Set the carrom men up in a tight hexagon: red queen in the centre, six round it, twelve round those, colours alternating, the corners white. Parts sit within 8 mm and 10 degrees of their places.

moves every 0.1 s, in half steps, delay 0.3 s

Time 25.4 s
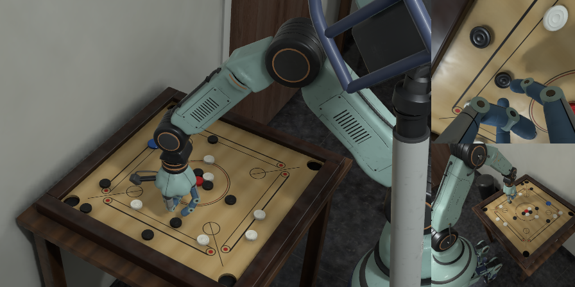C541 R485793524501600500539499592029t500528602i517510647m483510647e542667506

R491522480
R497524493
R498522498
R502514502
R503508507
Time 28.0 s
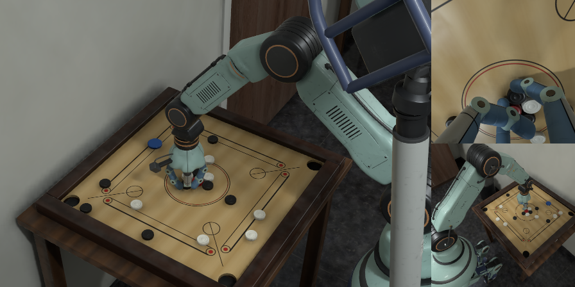C541 R491798551501600500491500600029t500528602i517510647m483510647e542674519

R559494449488474498500
R564498444489474496500
R567498443487474494500
R567500443487474494500
R567500441489472494500
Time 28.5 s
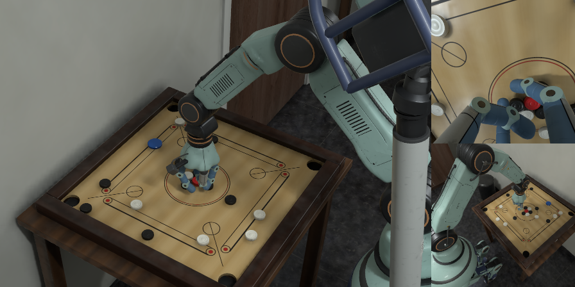C541 R501792541503600493471508595029t500528602i517510647m483510647e548665515

R565498442489472492500
R562498444489474492500
R555500453489474492500
R543500463491476492500
R522500479493484495500
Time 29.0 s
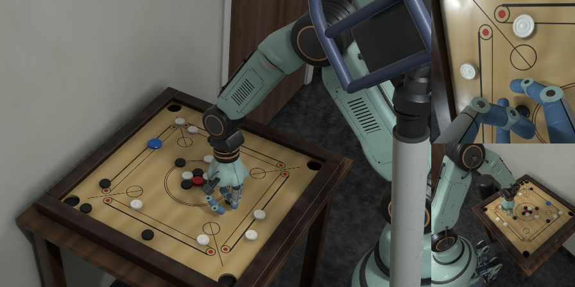C541 R519792525511598484448519584029t500528602i517510647m483510647e554658510

hold
hold
hold
R513502486
R525502474
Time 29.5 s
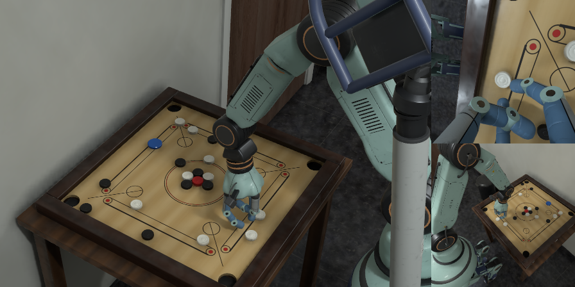C541 R528792516518596480436527572029t500528602i517510647m483510647e556656508

R527506472
R523510475
R515516482
R508520489
R505522497
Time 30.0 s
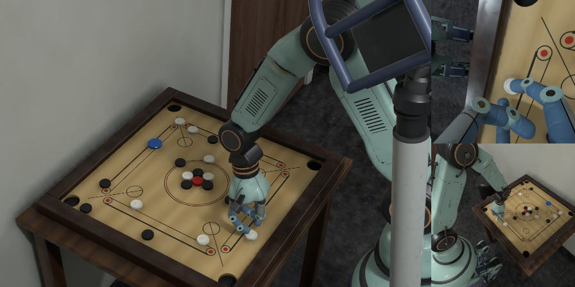C541 R532792512518596480436527572029t500528602i517510647m483510647e557655507

R500520500
R498514502
R495506505
R485502514502504500500
R476500524504510503500
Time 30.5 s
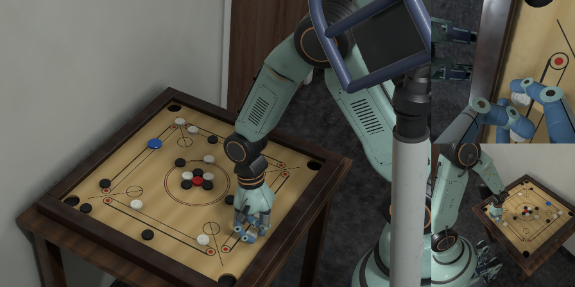C541 R534797510518596480436527572029t500528602i517510647m483510647e554657508

R462500534507514505500
R450502540509518506500
R439502548511524506500
R427500556513528508500
R422500562513528508500
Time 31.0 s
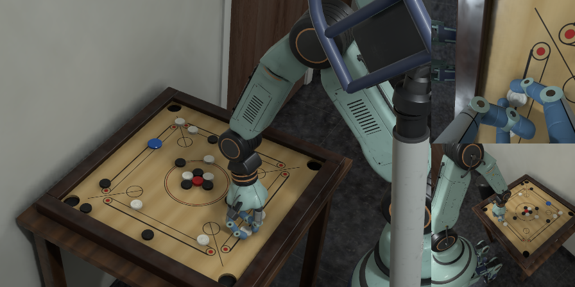C541 R529798515515597481441524577029t500528602i517510647m483510647e553659509

R424502562513528508500
R431502561513528506500
R438500562513526506500
R456500557513522504500
R469502549511518504500
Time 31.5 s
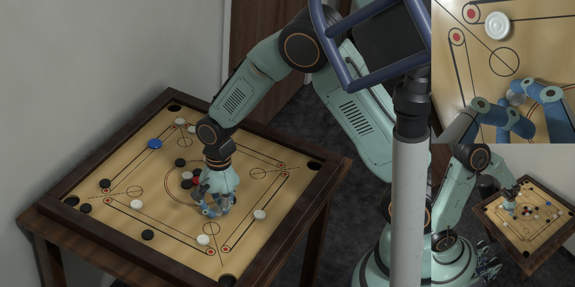C541 R510799530506599490460512591029t500528602i517510647m483510647e548664513

R479502537508512503500
R489500527506508503500
R496500513
R499500504500502500500
hold
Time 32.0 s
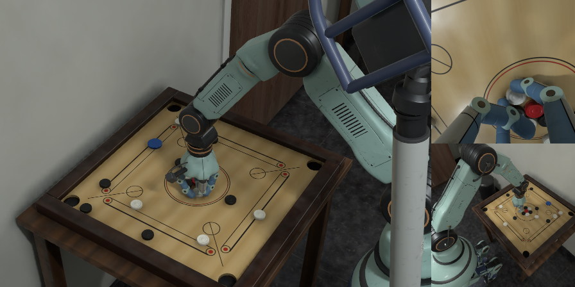C541 R498799545502600499478501598029t500528602i517510647m483510647e545669517

hold
hold
R501486496500496500500
R507472495500492500500
R538468492500484500500
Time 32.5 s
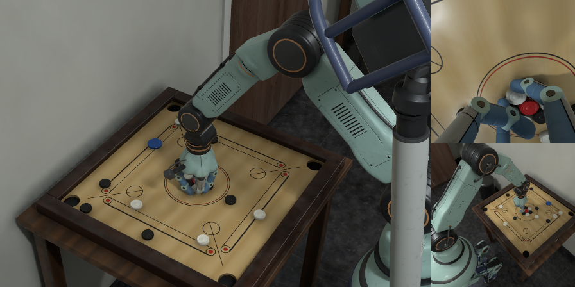C541 R498799547501600500481500598029t500528602i517510647m483510647e545670518

R572472492500476500500
R591484491500470500500
R587494491500472500500
R556500493500482498500
hold
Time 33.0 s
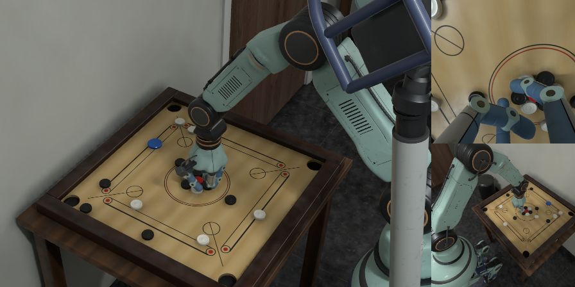C541 R506793545501600500469500595029t500528602i517510647m483510647e551663515

hold
hold
R510504479
R519510463
R516516468
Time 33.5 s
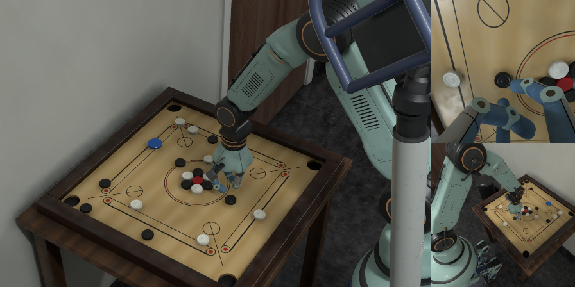C541 R518792544501600500456500590029t500528602i517510647m483510647e557658514

R509520483
R503522492
R500522498
R500516502
R497508506
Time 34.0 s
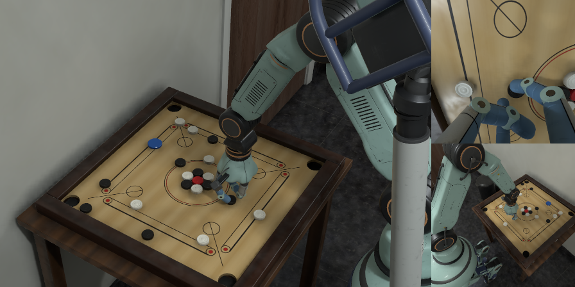C541 R521796538501600500456500590029t500528602i517510647m483510647e556658513

R495502517500490502500
R493500529500480502500
R492500537500474500500
R491500539500470500500
R491500541500466500500
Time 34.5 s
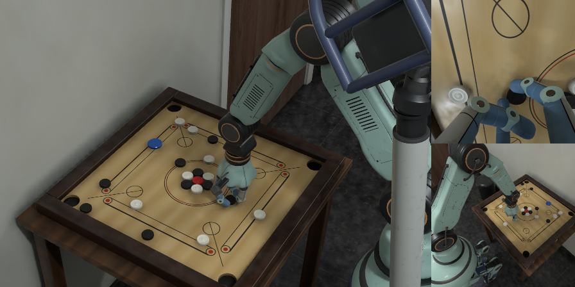C541 R521799539501600500454500589029t500528602i517510647m483510647e554660515

R491500541500468500500
R489500541502468500500
R486500536502468500500
R485500528500474500500
R486500520500482500500
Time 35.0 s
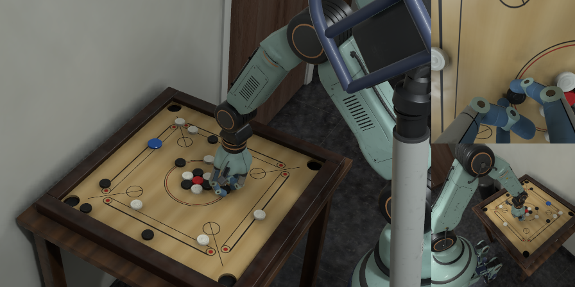C541 R518799550501600499431501572029t500528602i517510647m483510647e554663519

R492500511500490500500
hold
hold
hold
R502486498500504500500
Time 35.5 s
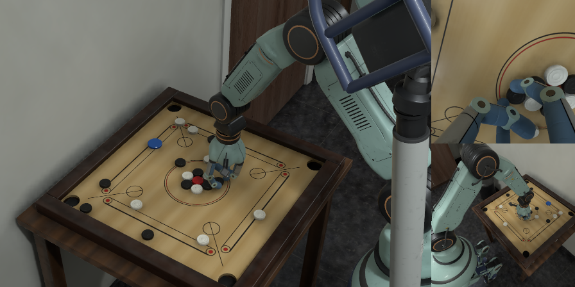C541 R515799556501600500417501556029t500528602i517510647m483510647e552666522

R505472495500506500500
R515468482499506496500
R526472468493504491500
R537482452492504488500
R549494438492504488500
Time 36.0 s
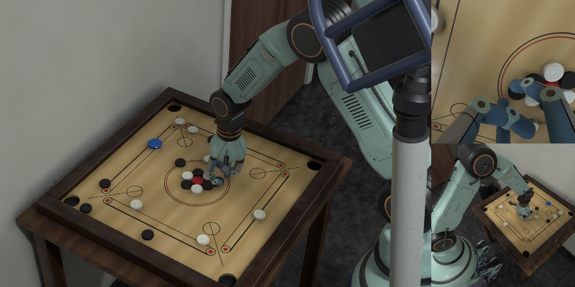C541 R516795555501600499419501559029t500528602i517510647m483510647e554664521

R554498432492504488500
R552498436492504488500
R544500445492504488500
R533500459492504490500
R518500477493502493500
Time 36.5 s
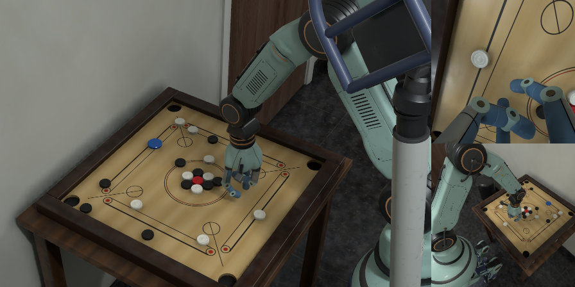C541 R528792540511599493422513561029t500528602i517510647m483510647e558658515

hold
hold
hold
R512502490
R526502480
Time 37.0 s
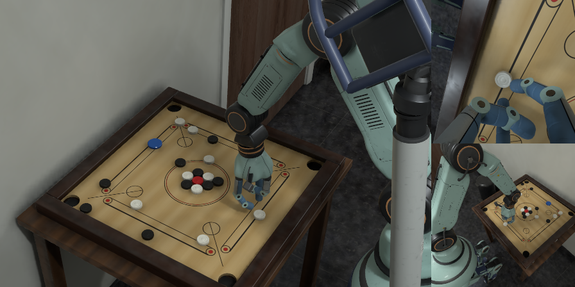C541 R534792532517598488424521562029t500528602i517510647m483510647e559656513

R530506477
R526510480
R517516487
R509520493
R505522495
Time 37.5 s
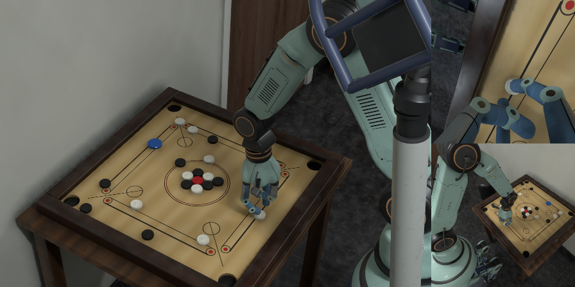C541 R539793528516598488424521562029t500528602i517510647m483510647e561655511

R500520498
R498514502
R495508505
R486502512502500502500
R476500520
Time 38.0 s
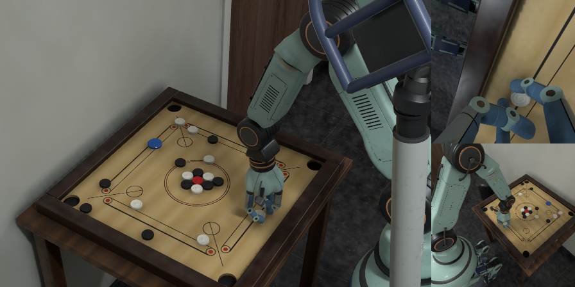C541 R541798527517598487424521562029t500528602i517510647m483510647e558657513

R467500527502500502500
R458500531502500502500
R448500540503500505500
R443500547505500507500
R443502545505500507500
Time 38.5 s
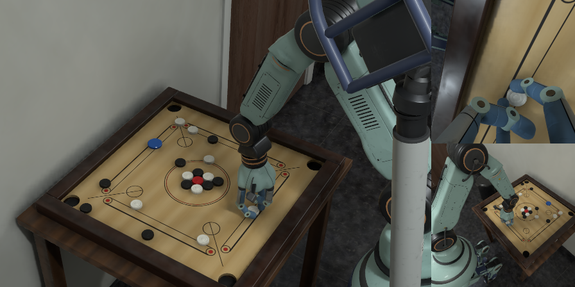C541 R535798532515598488424519562029t500528602i517510647m483510647e556659515

R446502541505500505500
R453500537503500505500
R462500530
R474500522502500502500
R481500515504500503500
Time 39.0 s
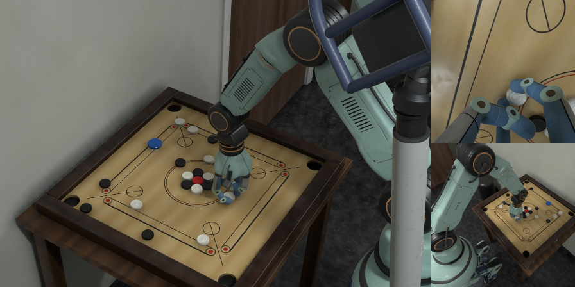C541 R520799544511599492423513563029t500528602i517510647m483510647e552664519

R491500507
hold
hold
R502486498500504500500
R500474500500506500500
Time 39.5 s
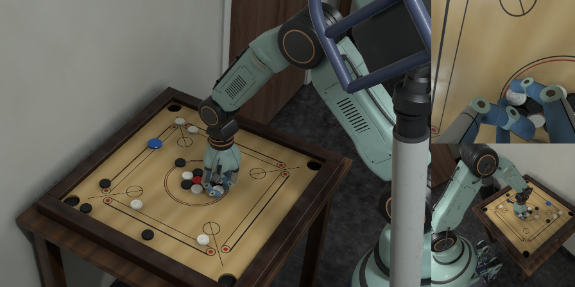C541 R514799548509599494423511563029t500528602i517510647m483510647e550667520

R487470514502506502500
R468472531503504505500
R449484548503504505500
R437496560504504503500
R432500567504504503500
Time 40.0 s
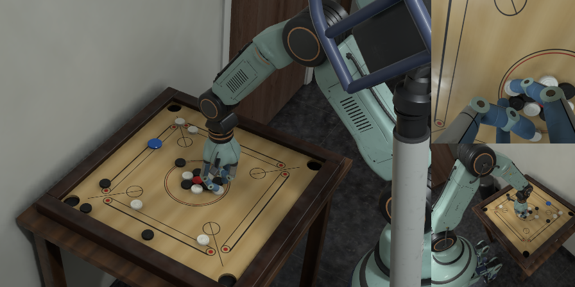C541 R513793550507600494425509566029t500528602i517510647m483510647e552665519

R430502567503504505500
R432502567503504505500
R434502564505504505500
R444502555505504505500
R456500543505504505500
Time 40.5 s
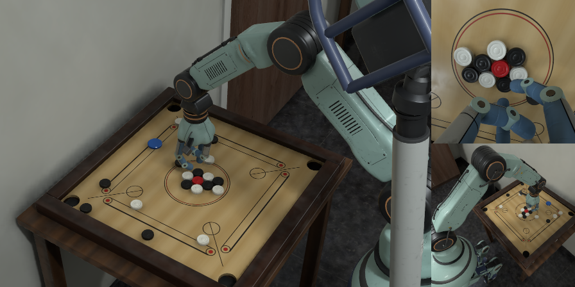C541 R495792568504600497428505569029t500528602i517510647m483510647e546674526

R476500522503504505500
R493500507
hold
hold
R500516500
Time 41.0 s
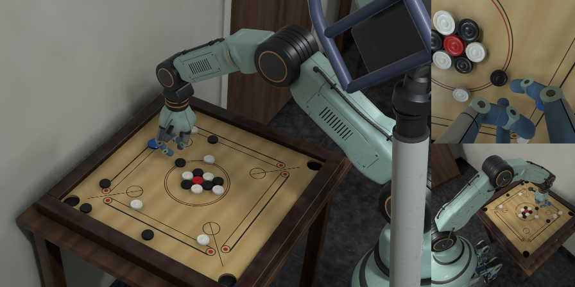C541 R484793579501600500430501572029t500528602i517510647m483510647e541686531

R500532500
R500532500
R500522500
R502512498
R503506494
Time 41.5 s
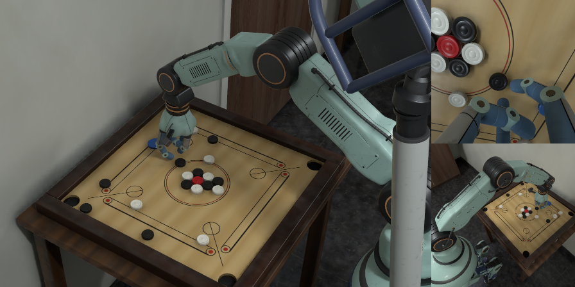C541 R484797579501600500430501572029t500528602i517510647m483510647e540687532

R510502490500508500500
R519500483500518500500
R521498481500524500500
R521498481500526500500
R517500483500522500500
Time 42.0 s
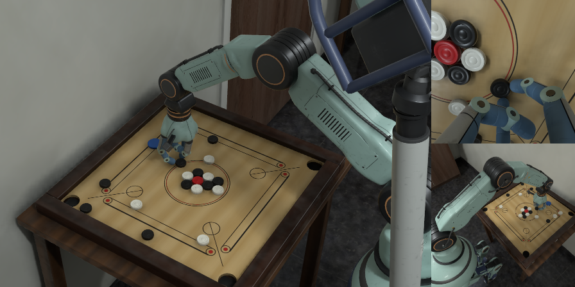C541 R486799577501600500433501574029t500528602i517510647m483510647e540688532

R512500488500516500500
R505500493500510500500
hold
R500500500
hold
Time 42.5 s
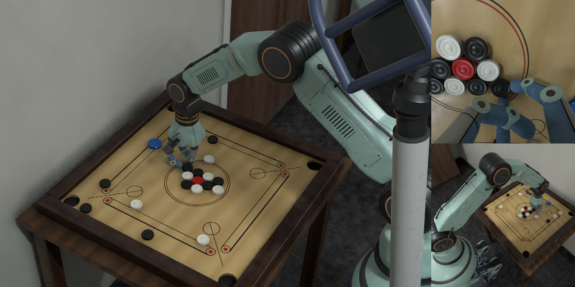C541 R490799573501600500449500586029t500528602i517510647m483510647e542682530

R500498500
R498486502500502500500
R501474506500506500500
R523470522500508500500
R549472535500508500500
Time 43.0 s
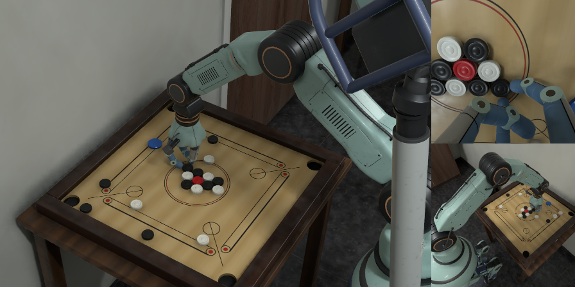C541 R490799573501600500450500586029t500528602i517510647m483510647e542682529

R562484543500508500500
R560494543500508498500
R538500527
hold
R500500500500500500500
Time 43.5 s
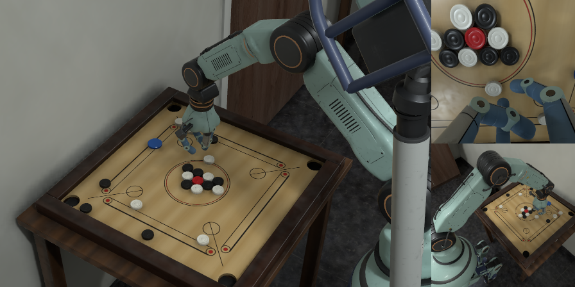C541 R500793581500600500456500590029t500528602i517510647m483510647e548677531

hold
hold
R500516500
R500532500
R498532500
R500522498
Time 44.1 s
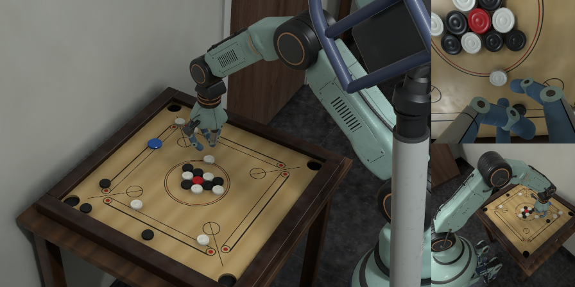C541 R504793583501600500457500590029t500528602i517510647m483510647e550676533

R500512498
R503506494
R509502485500504500500
R515500474500510500500
R520500465500518500500
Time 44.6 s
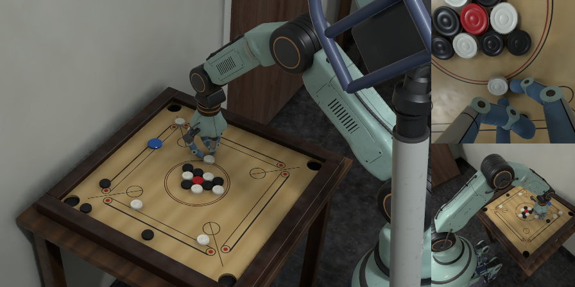C541 R504799583501600500457500590029t500528602i517510647m483510647e548680534

R523500461500522500500
R521500461500522500500
R519500463500520500500
R513500470498514500500
R508500479498510500500
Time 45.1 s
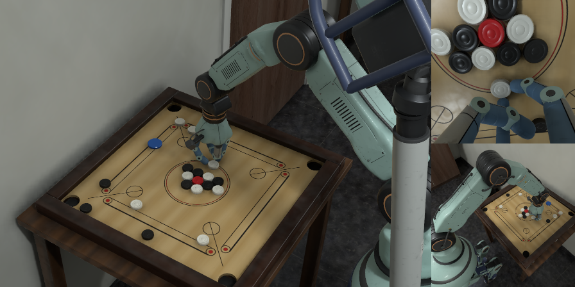C541 R508799575501600500468500595029t500528602i517510647m483510647e549675531

R504500490
hold
hold
R498486502500504500500
R497472508500506500500
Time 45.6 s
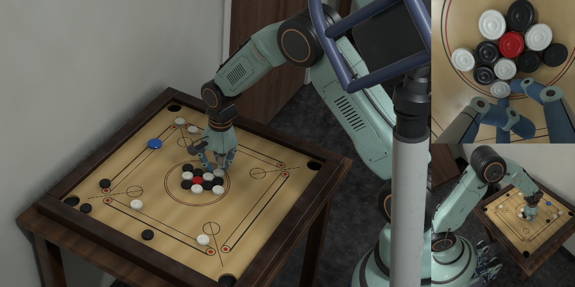C541 R511799568501600500480500598029t500528602i517510647m483510647e551671528

R495468528500506500500
R495474550
R491484574
R488496591500502500500
R489500600
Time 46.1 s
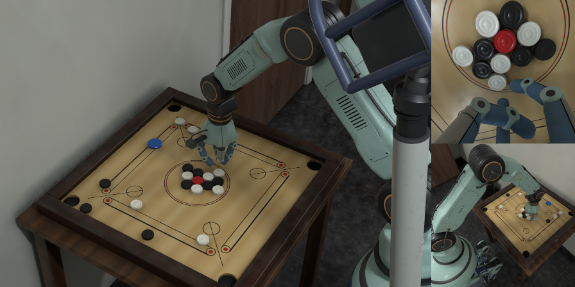C541 R510795571501600500483500599029t500528602i517510647m483510647e552670527

R489500600
R489500585502502500500
R493502564
R496500534
hold
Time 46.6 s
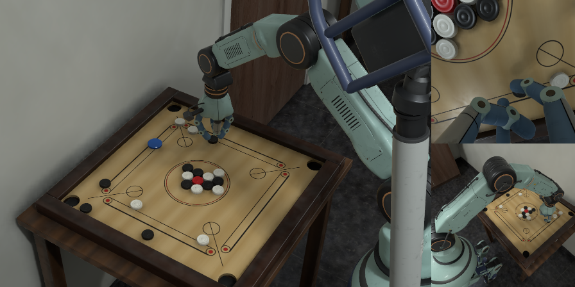C541 R508792595501600499484501599029t500528602i517510647m483510647e551681539

hold
R500500500
R500504500
R500518500
R500530500
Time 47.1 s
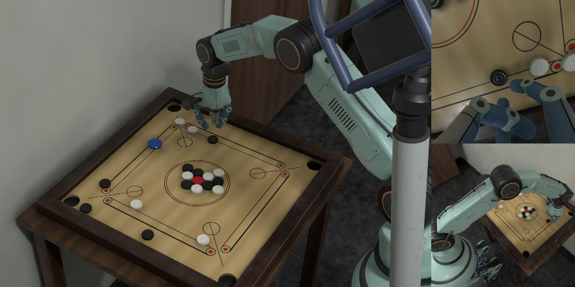C541 R507792604501600500485500599029t500528602i517510647m483510647e551687543

R500530500
R500522500
R500512498
R501506492
R502502478500504500500
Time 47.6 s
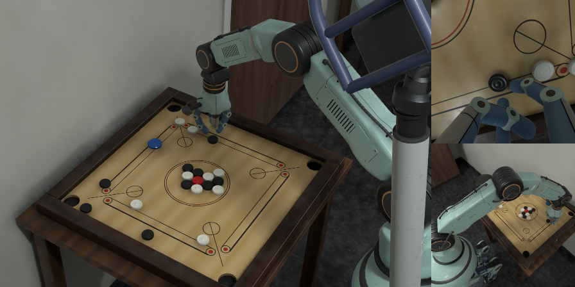C541 R507797604501600500485500599029t500528602i517510647m483510647e550689544

R502500464500508500500
R501498447500512500500
R499500435500514500500
R495500424500518500500
R490500419498518500500
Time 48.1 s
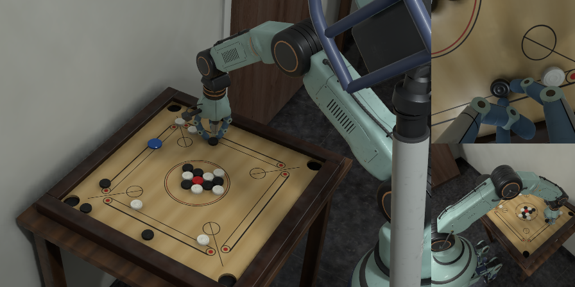C541 R507799599501600500488500599029t500528602i517510647m483510647e550687542

R489500425498518500500
R492500438500514500500
R495500457500510500500
R497500471498508500500
R499500484
